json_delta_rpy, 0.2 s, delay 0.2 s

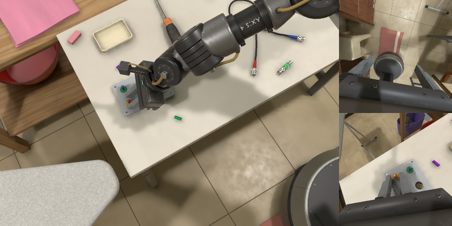R 632 -674 849, 54 -20 -82, -35 -94 0, 22. L 528 -3 947, 0 0 -100, 0 -100 0, 110. Camera 674 -353 1671, -13 -28 -95, -87 49 -2

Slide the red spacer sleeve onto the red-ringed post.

{"right": {"grip": 0.00}}
